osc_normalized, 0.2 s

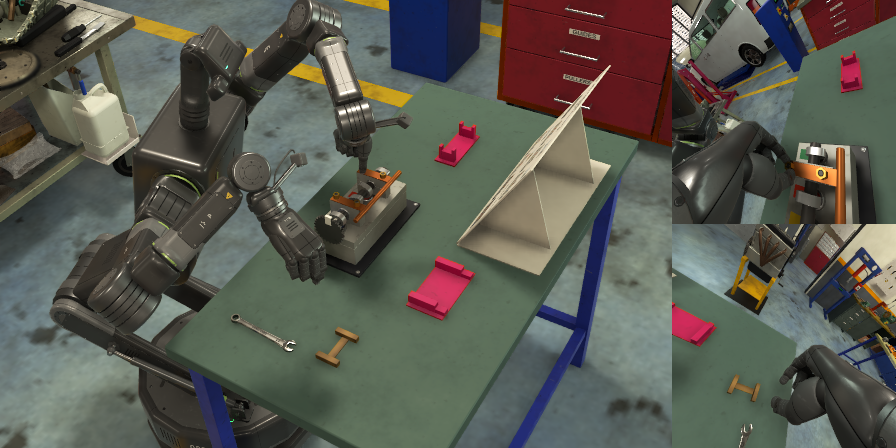R 424 -368 1052, 0 0 -100, 87 -49 0, 10, tips 15 29 125, 15 65 126, 6 44 74, -10 40 66, -21 39 59. L 433 37 990, 0 0 -100, 31 -95 0, 2, tips 15 -34 123, 16 -58 125, 6 -44 73, -10 -40 64, -21 -39 58. Camera 797 -1372 2119, -22 71 -67, 97 23 -7

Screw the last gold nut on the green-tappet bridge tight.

[0.000, 0.000, 0.000, 0.000, 0.000, 0.000, 0.79, 0.000, 0.000, 0.000, 0.000, 0.000, 0.000, 0.000, 0.000, 0.000, 0.000, 0.000, 0.000, 0.000, 0.000, 0.000, 0.002, 0.003, -0.003, 0.002, 0.004, -0.402, 1.00, 0.006, -0.005, 0.003, 0.000, 0.000, 0.000, 0.002, -0.001, -0.007, 0.000, 0.002, -0.015, 0.004, -0.007, -0.008]
